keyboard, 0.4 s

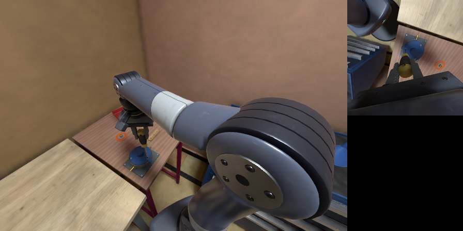R -130 380 329, 0 100 1, -100 0 -6, 31. Base. Camera 612, 0 64 77, 100 0 0

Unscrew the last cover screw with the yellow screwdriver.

> r5 e37 j1 x9
